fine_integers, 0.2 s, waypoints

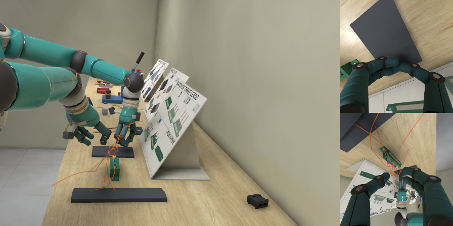R 414 -78 130, 32 55 -77, -87 48 -2, 27, tips 0 -23 146, 12 21 147, -12 22 146. L 519 165 32, -8 -1 -100, 56 83 -5, 2, tips 0 12 130, 12 -3 129, -12 -12 131. Base. Camera 421 -1019 435, 21 95 -22, 98 -19 9
41382,-7807,12961,-12766,21541,4404,2750,0,-2287,14578,1151,2149,14684,-1152,2196,14648,51867,16484,3221,-8979,-29389,561,240,0,1196,12971,1152,-337,12857,-1151,-1172,13141,0,0,0

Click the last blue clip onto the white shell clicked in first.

40985,-5530,11370,-11981,22218,3765,1824,0,-1712,14579,1151,1574,14685,-1151,1712,14649,51881,16505,3202,-8979,-29388,565,0,0,802,12676,1152,-343,12864,-1151,-370,12730,6,-8,-1
